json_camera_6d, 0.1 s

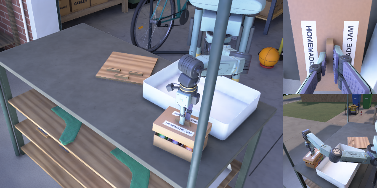R 168 100 1265, -2 81 59, 55 -48 69, 11. Base. Camera 957, 3 -81 -58
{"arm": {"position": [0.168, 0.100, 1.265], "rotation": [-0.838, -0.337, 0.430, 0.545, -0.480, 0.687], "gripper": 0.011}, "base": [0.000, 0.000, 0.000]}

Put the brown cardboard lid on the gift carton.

{"arm": {"position": [0.168, 0.103, 1.268], "rotation": [-0.838, -0.337, 0.430, 0.546, -0.480, 0.687], "gripper": 0.008}, "base": [0.000, 0.000, 0.000]}
